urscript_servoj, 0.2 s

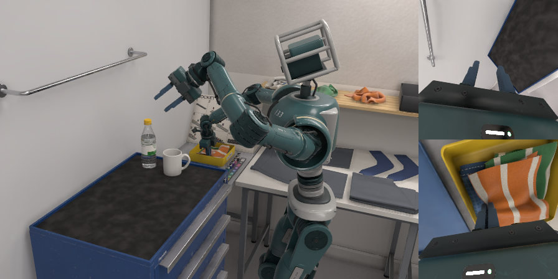R joints 76 65 -114 65 -94 59 25, 424 -575 39, -7 -22 -97, -31 -92 23, 3. L joints 126 49 -85 108 -101 87 150, 510 201 566, 77 0 -64, -64 0 -77, 40. Torso joints 479. Base. Camera 240 1509 973, 8 -92 -37, -100 -10 2
servoj([1.3344, 1.1328, -1.9873, 1.1414, -1.6449, 1.0384, 0.4379]) # right
rq_move(249) # right
servoj([2.1915, 0.8518, -1.4900, 1.8934, -1.7633, 1.5218, 2.6098]) # left
rq_move(162) # left
set_torso([0.479])
set_base([0.000, 0.000, 0.0000])

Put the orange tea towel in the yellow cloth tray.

servoj([1.3332, 1.1351, -1.9853, 1.1399, -1.6402, 1.0362, 0.4319]) # right
rq_move(217) # right
set_base([0.000, 0.000, -0.0001])
